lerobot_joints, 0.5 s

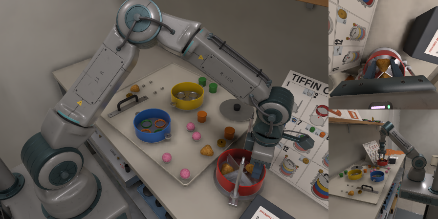R joints -5 45 -55 98 43 59 -5, 502 -286 81, 0 0 -100, -88 -48 0, 40. Torso joints 515. Base. Camera 55 -482 668, 45 62 -64, 79 -62 -5
{"j1.pos": -4.7, "j2.pos": 45.5, "j3.pos": -55.3, "j4.pos": 98.5, "j5.pos": 42.9, "j6.pos": 59.4, "j7.pos": -4.6, "grip.pos": 36, "t1.pos": 515.0, "forward.pos": 0.0, "left.pos": 0.0, "turn_left.pos": 0.0}

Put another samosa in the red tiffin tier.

{"j1.pos": -3.4, "j2.pos": 48.7, "j3.pos": -53.2, "j4.pos": 99.3, "j5.pos": 46.1, "j6.pos": 56.6, "j7.pos": -7.0, "grip.pos": 36, "t1.pos": 514.5, "forward.pos": 0.0, "left.pos": 0.0, "turn_left.pos": 0.0}
